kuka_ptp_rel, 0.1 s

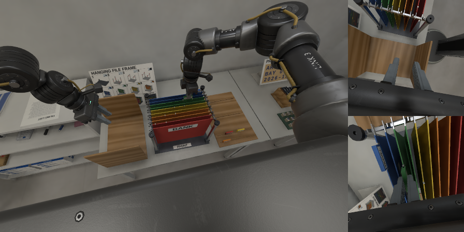R joints 92 21 -112 88 -69 2 68, 552 -186 296, 0 0 -100, -100 2 0, 8. L joints 109 41 -125 122 -44 6 -103, 448 198 376, -1 -34 -94, -100 2 0, 31. Torso joints 937. Base. Head -12 59. Camera 116 -14 859, 50 -11 -86, -21 -98 0

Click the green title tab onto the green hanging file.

R: PTP_REL {A1 -0.18, A2 -0.02, A3 -0.03, A4 -0.06, A5 0.10, A6 -0.15, A7 -0.03}
R: GRIP(0.0)
